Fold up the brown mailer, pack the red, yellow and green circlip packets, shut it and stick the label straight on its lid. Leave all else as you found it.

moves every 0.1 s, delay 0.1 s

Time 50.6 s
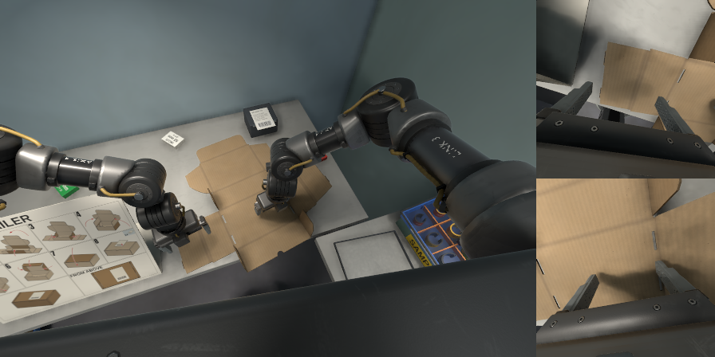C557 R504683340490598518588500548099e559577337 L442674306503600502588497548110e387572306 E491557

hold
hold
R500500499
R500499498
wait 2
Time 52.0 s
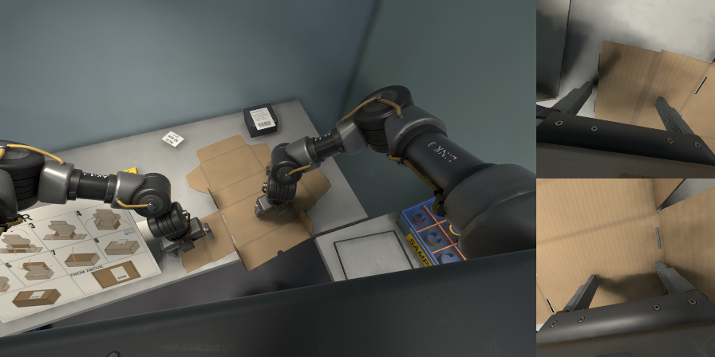C557 R503687340490598519588500548099e559580337 L441687307503600502588497548110e389581305 E491557

L507502505
L508501506
L507500505
L504497504
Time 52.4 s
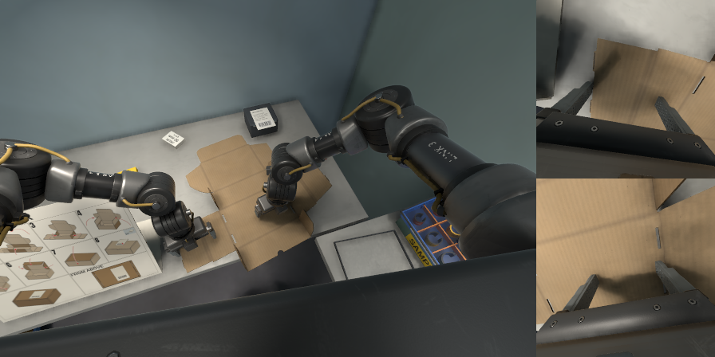C557 R504687340490598519588500548099e559580337 L443687308502600501588498548110e391581306 E491557

L503493503502500500500
L503492503507500503500
L503493503513500506500
L504493503518500507500
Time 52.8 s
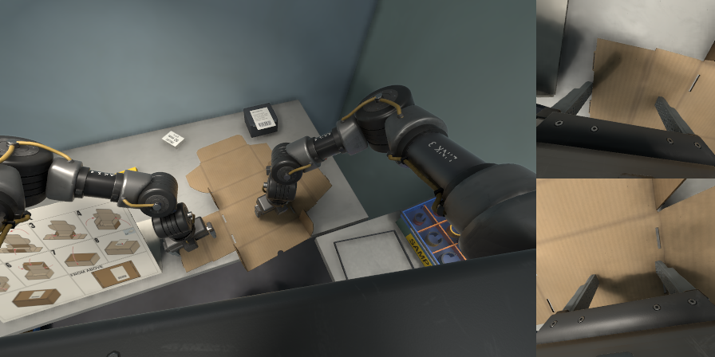C557 R504687340490598519588500548099e559580337 L443685308498600507588498547110e392581306 E491557

L504492503519501507500
L504491502519501506500
L505488503518501505500e538509510
L507483503513501502500
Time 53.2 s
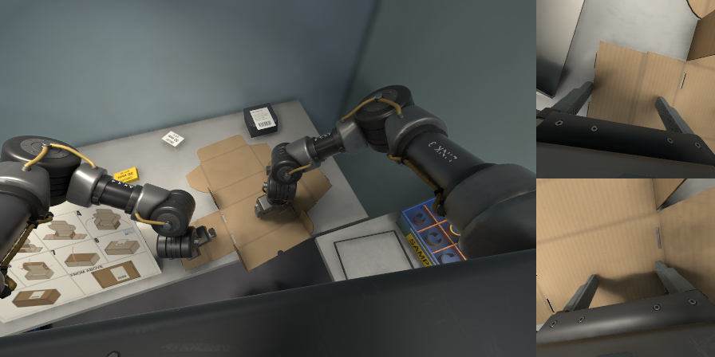C557 R504686340490598518588500548099e559580337 L444682308488594532589495545110e401584309 E491557

L509477505507501498500
L512472506503502495500e513475513
L514469507502502494490e516465517
L516465509500502495500e520455519
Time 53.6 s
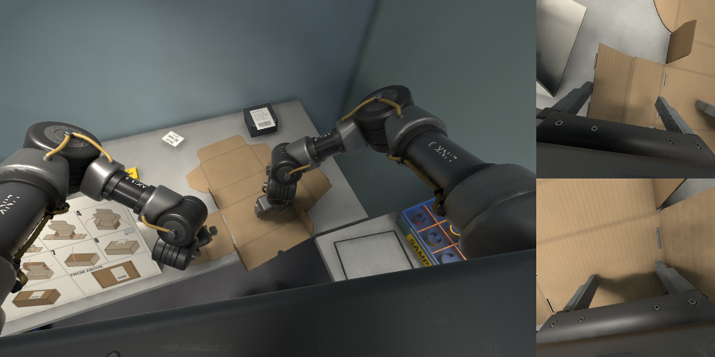C557 R504687340490598519588500548099e559580337 L447672309491591541590490543110e410581314 E491557

L518463511498501495470e513454515
L521463513496501493500e495457508
L522467514494501491466e478465500
L523472515492502489500e466473494
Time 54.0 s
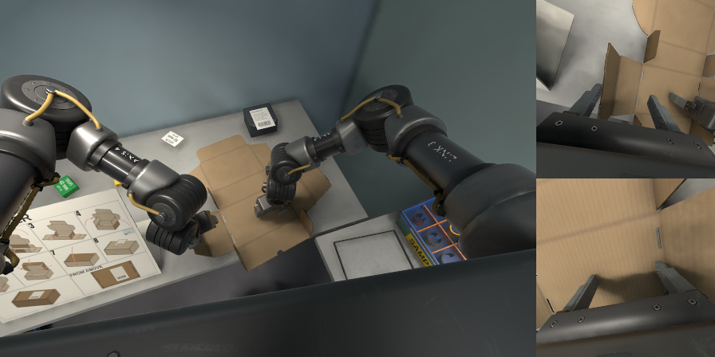C557 R503686340490598519588500548099e558580337 L453658312498592538589484542074e414564319 E491557

L526477517491502487478
L530484519491502486500
L532490521491502485489
L532497521491502485500
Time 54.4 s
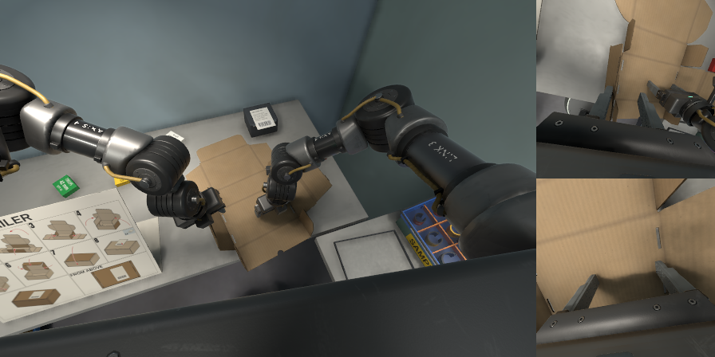C557 R503686340490598519588500548099e559580337 L465650319515595526587475543038e402556317 E491557

L530502520491501486495
L526506517495500489500
L521507513500500493500
L515506509e507507502
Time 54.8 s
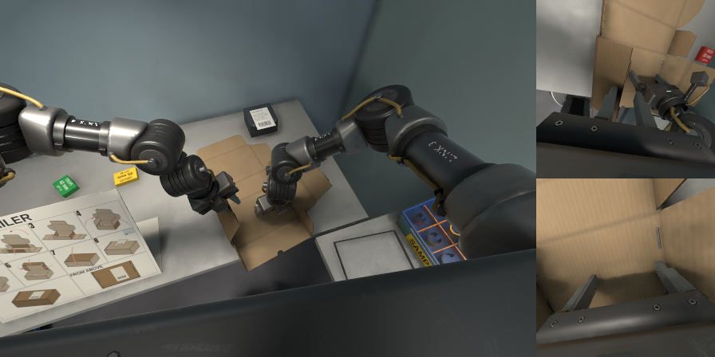C557 R503686340490598518588500548099e559580337 L476650325531593517582464544030e397560314 E491557

L507504504500500499515e507499503
L491498496498500502500e498493500
R500508500 L476494489497500505535e490489497
R500504500 L466495484496500508500e489484497
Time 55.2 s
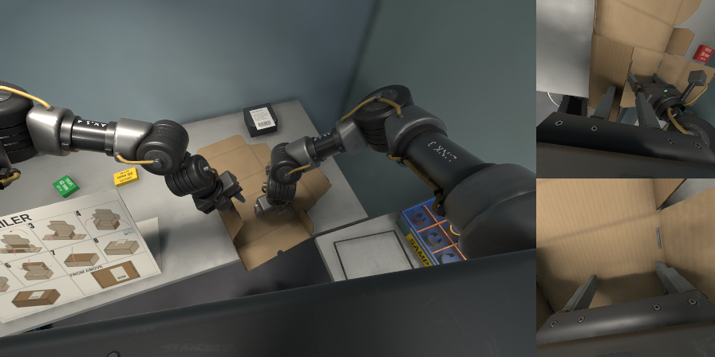C557 R503686340490598519588500548099e558580337 L476650325531594516582465544044e398561315 E491557

R501499500500502500491 L463502482495500510534
R503489501498507501500 L462511481494500511500
R506478502497514501500e507486505 L461519480494500511500
R507470502496518501500e508479507 L461528478494500511500
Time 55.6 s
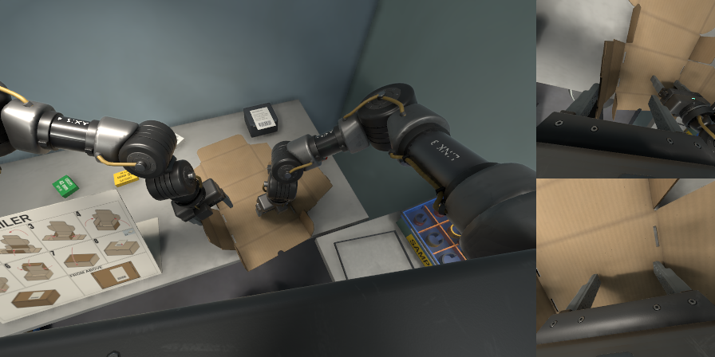C557 R504684339490598517591502542090e560579336 L462652317518598510586479546085e395556312 E491557

R508470501496519501500 L462531478495500509500
R508471501496518501500 L468513483497500507500
R508473501496518501500 L477489488498500504500
R509475500496518501500 L495468498
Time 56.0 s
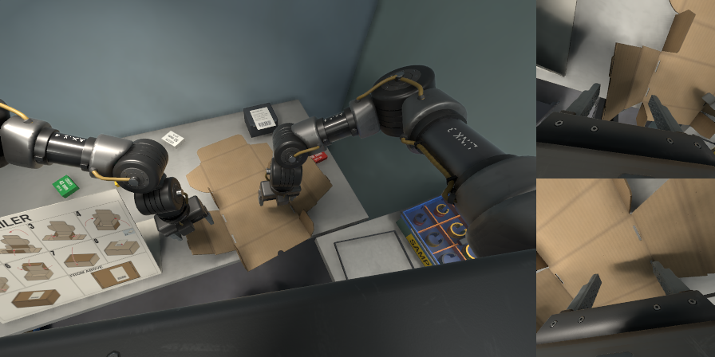C557 R508672340493599514598505517090e564572339 L448660310507600504588492547085e391561310 E491557

R512477497496518501500 L509463504500500501515
R514482495496518501500 L522476510502500503500e529476517
R515486493496519501500 L529494514504500505500
R515490492497519500500 L533506516505500506500
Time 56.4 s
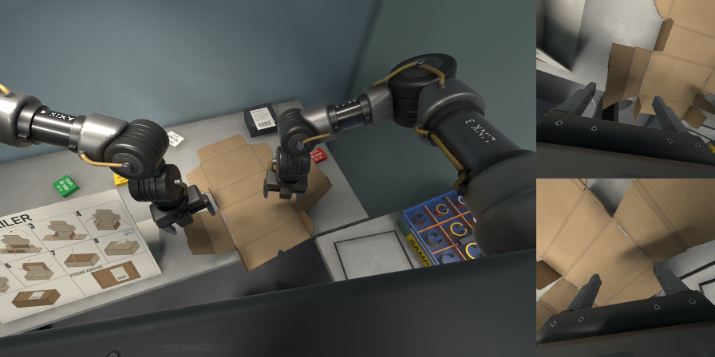C557 R512663339494599510599507491090e569567340 L452649312504600506588494547100e394550313 E491557

R515492491497518500500 L533508517505499506500
R516494489497518500500 L531508516506499506500
R517495487497518499500 L530509515506500506500
R519497485497518499500 L530512514506500506500
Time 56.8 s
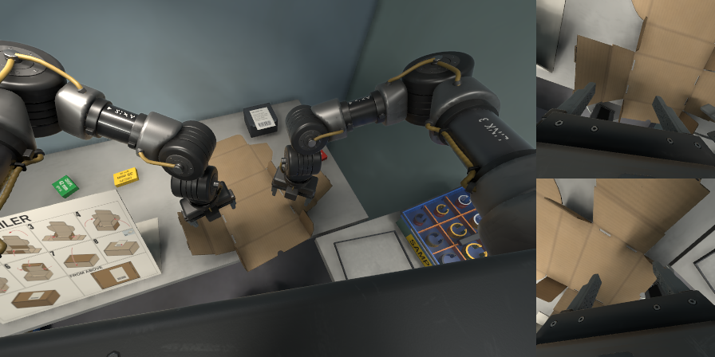C557 R518660335496600508594506466090e574566340 L465652318496599513588498548100e414552320 E491557

R519497486497518500500 L528515514505500505500
R518498487497518500500 L526520514
R516499488496519500500e512498498 L525525513
R513502488497519500500e509496499 L523530512
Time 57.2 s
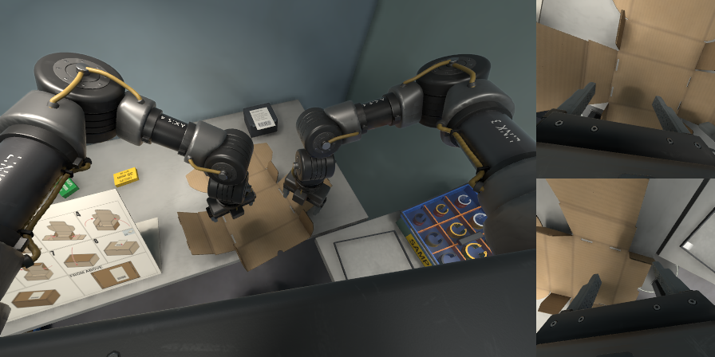C557 R526659329498600504582504443090e580566339 L476659324490598518588500548100e431557322 E491557

R511504490497518500500e506493500 L521532511
R510508491498518499500e504498500 L520534511
R509512492498518499500 L520534511501500500500
R505514493499517500500 L520532510e517532490
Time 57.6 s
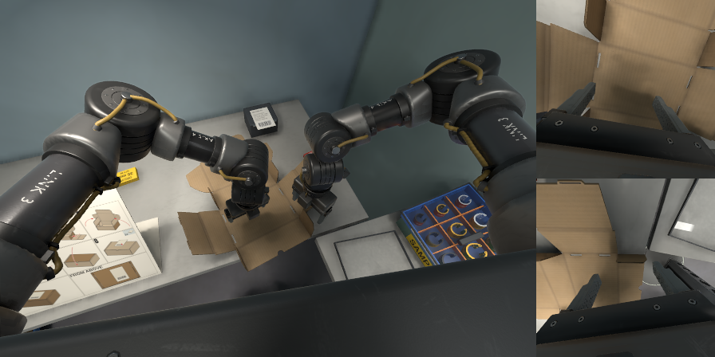C557 R530661325499600501564501423090e583564339 L485672329490598518588500547100e441567320 E491557

R504513495499515500500 L517528508e512533489
R502509497500511500500 L511519506e506525491
R500506498500506499500 L506511503e503516494
R499502499500503500500 L502504501
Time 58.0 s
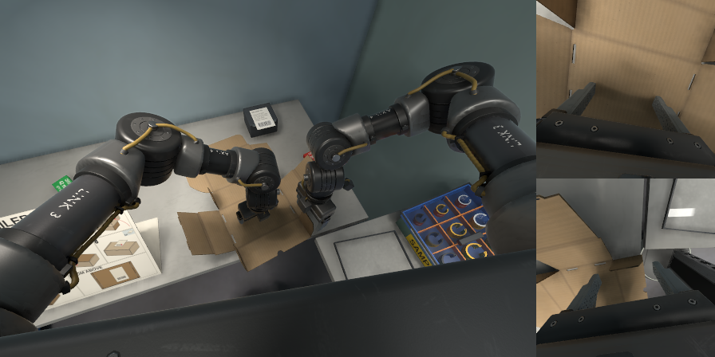C557 R532666323499600500549501413090e584569337 L490682332490598518588500548100e447579316 E491557

hold
R501500500500500500500 L500500500
hold
R500500500
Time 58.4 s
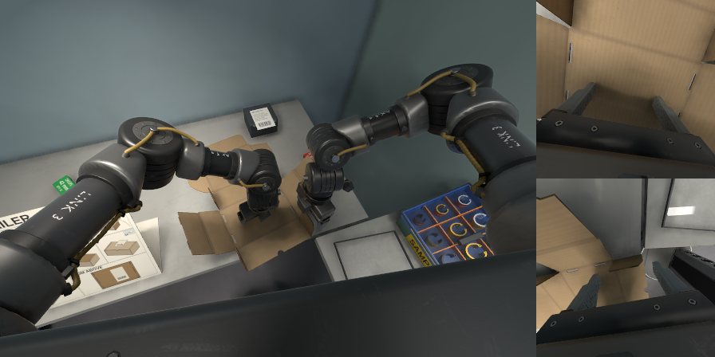C557 R532666323500600500547500412090e584569337 L491683332490598519588500547100e447581316 E491557

R500508500 L500504501
R501522500 L500512501
R501529501 L500516501
R500523503 L501515500
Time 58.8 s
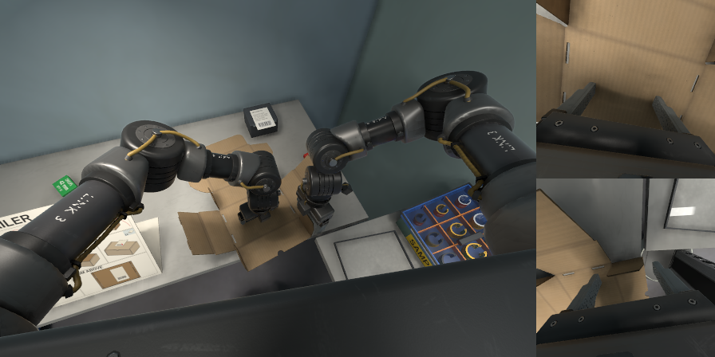C557 R532672323500600500547500412090e585572337 L491686333490598518588500548100e448582315 E491557

R498513505 L500511501
R497505507
R496498510
R495494511
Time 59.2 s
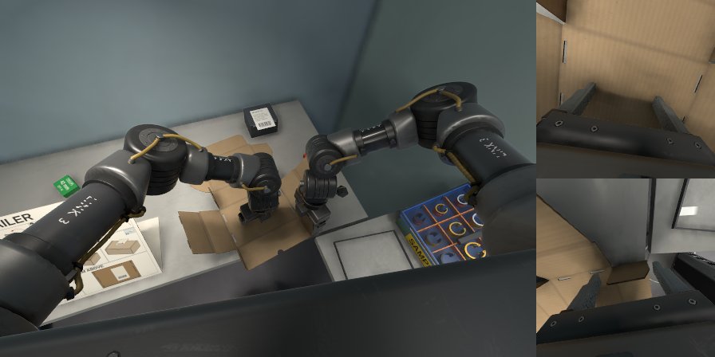C557 R531676326500600500548500412090e584577337 L491687334490598519588500547100e449584316 E491557

R494490512
R492486516
R490485521
R487486527
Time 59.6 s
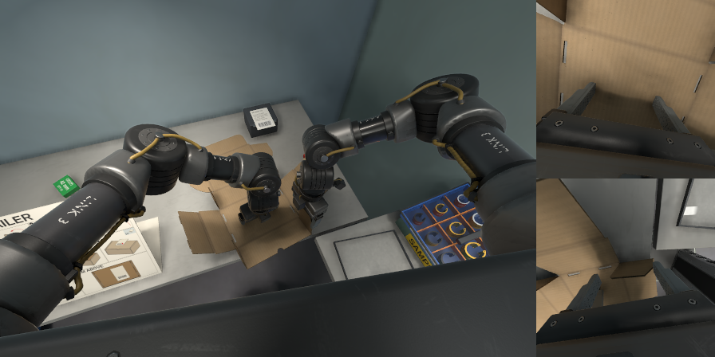C557 R529672330500600500548500412092e582574338 L491687334490598519588500548100e448584316 E491557

R501505499500500500500 L500502502
hold
hold
hold
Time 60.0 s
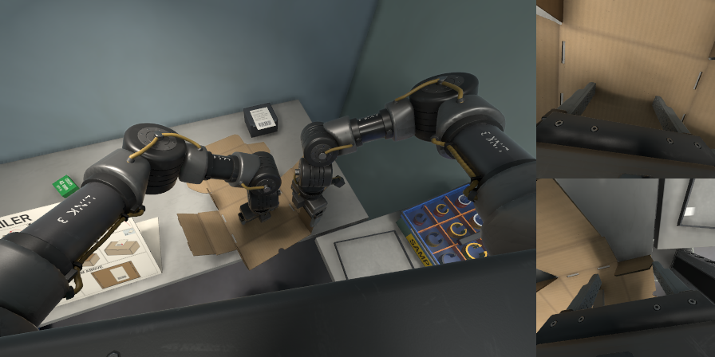C557 R529672329501600499548498412090e581573337 L491686333490598518588500548100e449583314 E491557

hold
R505504493501498500500 L499503500
R510508488501497501500 L499505500
R508512490 L499507500
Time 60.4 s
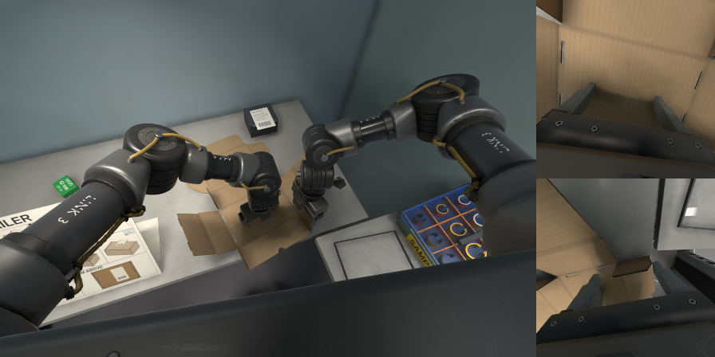C557 R530673328500600500549500413090e582574337 L491686333490598519588500548100e449584315 E491557

R503513498500499500500 L499508500
R498509505
R495503508
R495497508
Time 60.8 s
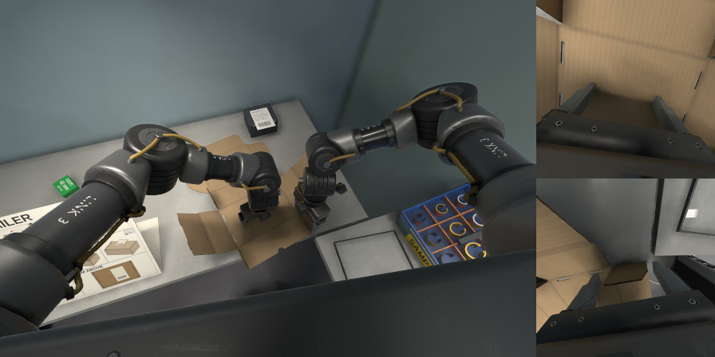C557 R531677327500600500550500414090e584577336 L491687334490598519588500548100e448584315 E491557

R497494507
R497492508
R495490510
R492489513
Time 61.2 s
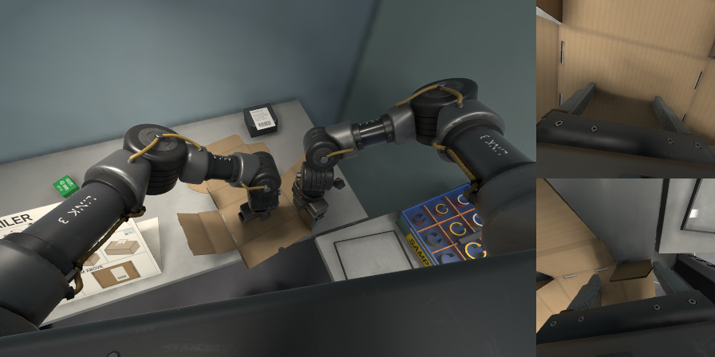C557 R530674330500600500550500414091e582575337 L491687334490598519588500548100e448584315 E491557

R490488517
R488488521e490488505
R485490526e489488505
R483495529e487492504
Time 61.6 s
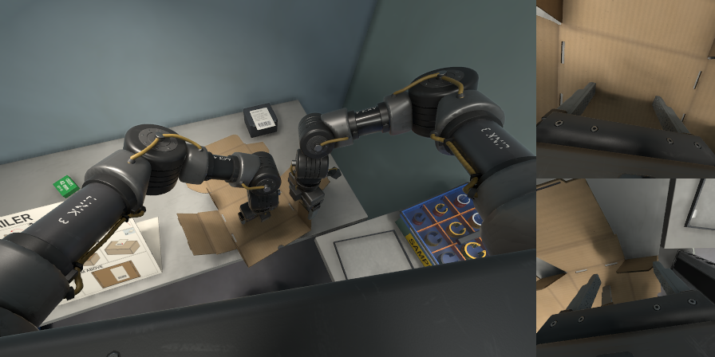C557 R526668336501600499551498414092e579571339 L491687334490598519588500548100e448584316 E491557

R481499531e485496503
R480505533e482500502
R480511532e481504501
R483517527e483509499
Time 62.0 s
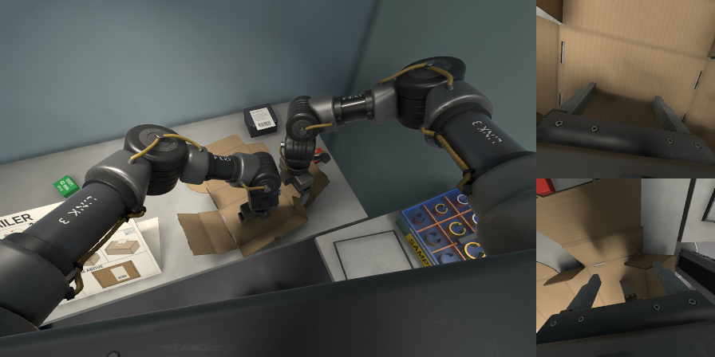C557 R520666347501600498551498414091e572568341 L491687334489598519588500548100e449584315 E491557

R487520521e486511498
R492519514
R495515508503500502520
R497501507
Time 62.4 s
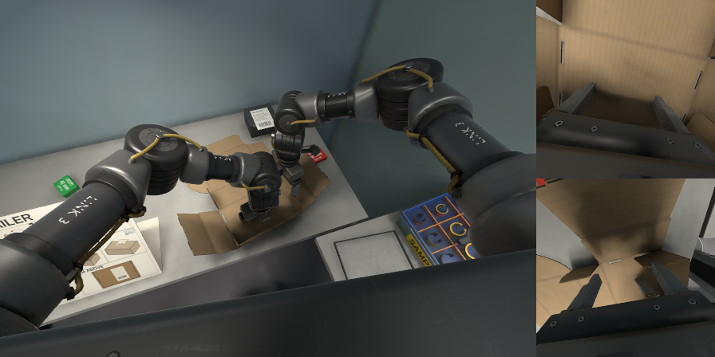C557 R515668354501600498551498414089e564569341 L491687334490598519588500548100e449584315 E491557

R495488512
R489488523502501502500
R483495533
R480503537
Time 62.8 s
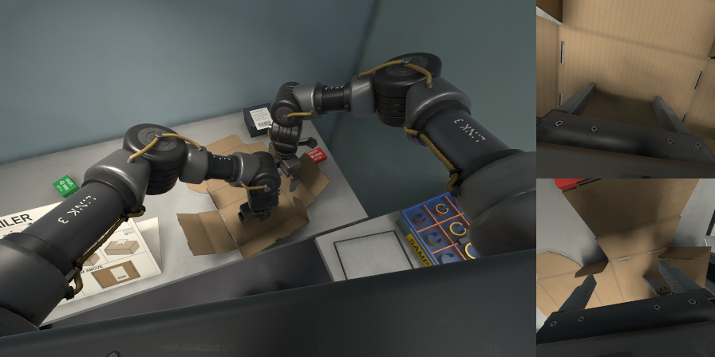C557 R511665360500600500550500414109e562567341 L491686334490598519588500548100e448584315 E491557

R481507536
R487515525
R494522514
R498521506
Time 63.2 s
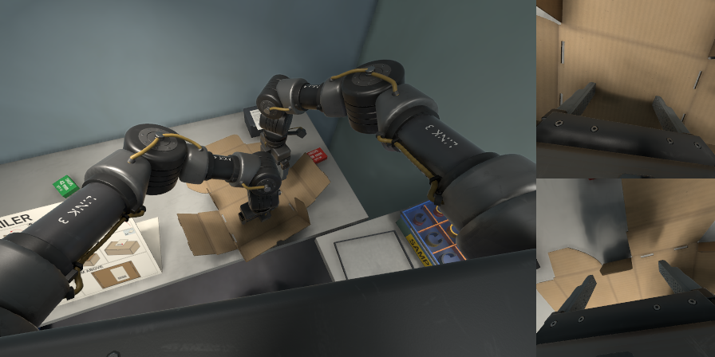C557 R506669372500600500550500414109e548569339 L491687334490598519588500548100e449584315 E491557

R499513504
R499506502
hold
hold
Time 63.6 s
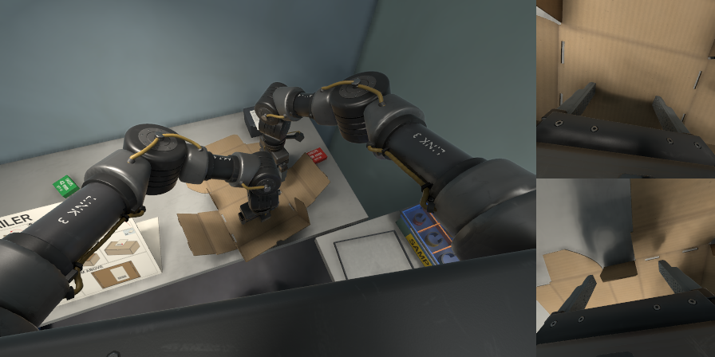C557 R505673373500600500550501414109e544573337 L491687334490598519588500548100e449584315 E491557

hold
hold
R500502502
hold
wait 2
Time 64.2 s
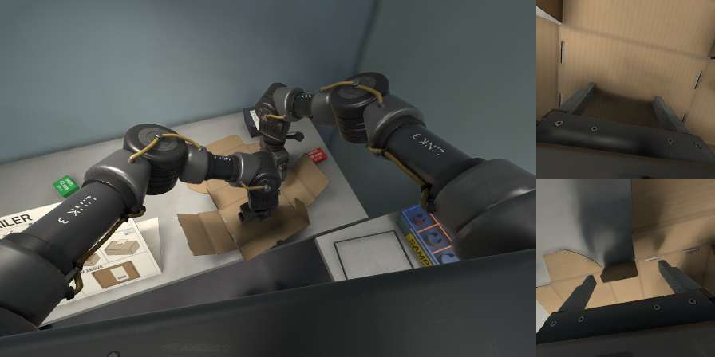C557 R505674373499600500550501414109e544573337 L491687334490598519588500548100e449584315 E491557

R500509500
R501516498
R502513495
R503503495
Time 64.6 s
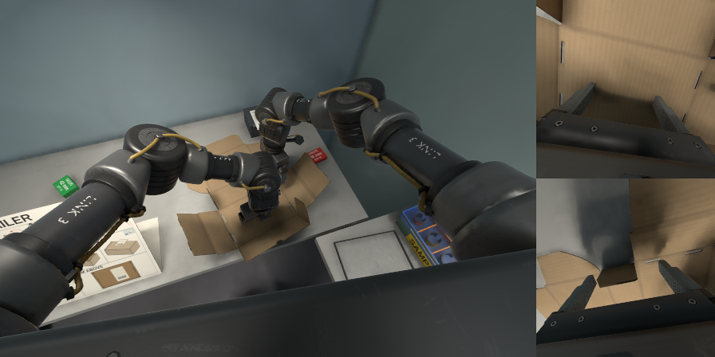C557 R505677372500600500550500414109e543576336 L491687334490598519588500548100e449584315 E491557

R504496495
R505493493
R506491492
R507490490
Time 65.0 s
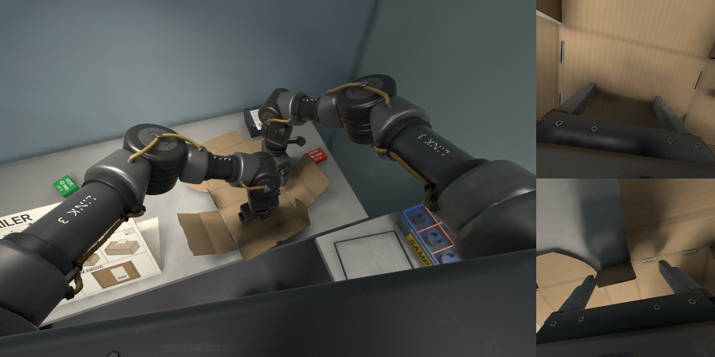C557 R506675370499600501550502413110e548575337 L491686334490598519588500548100e449584315 E491557

R508490487497499499500
R510490485496499498500
R511490482494500496500e506489503
R513491480491500494500
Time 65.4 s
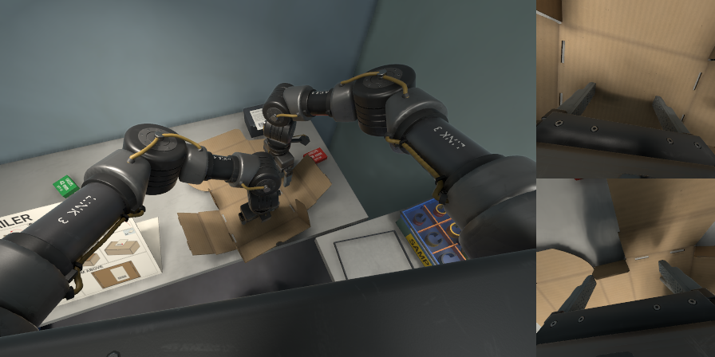C557 R509670366500600500551500414110e554571339 L492687333490598518588500547100e449584315 E491557

R514492477489500494500
R515495475488500493500
R517499472487500493500e496496500
R520503470487500493500e496496501
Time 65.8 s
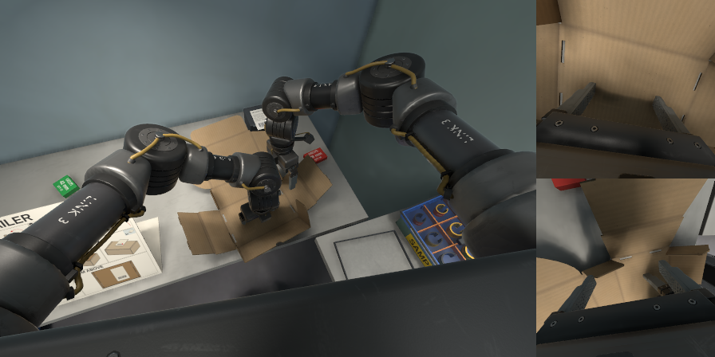C557 R513664359506599491550489414110e556567341 L492687333490598518588500547100e449584315 E491557

R523509466488500493500e503502500
R523515465489500494500e506506499
R519516473e502506500
R513516484e499504499
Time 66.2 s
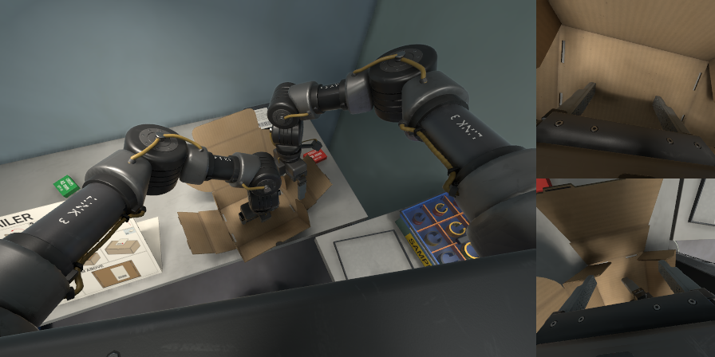C557 R520664347511598482550480416108e559564342 L491687334490598519588500547100e449584316 E491557

R506515494498500499500
R502516499503500502500
R499513503502501502500
R497510506499501500494
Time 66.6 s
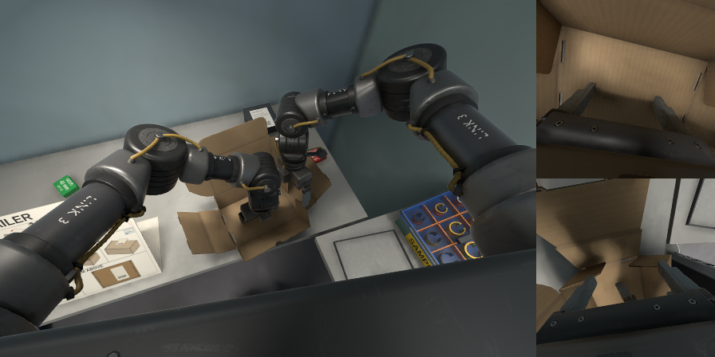C557 R522666344508599487550484415107e563564342 L491687334490598519588500547100e449584316 E491557

R496510509496500498500
R495511509495500498481
R494511509495500498500
R494510509496500498487
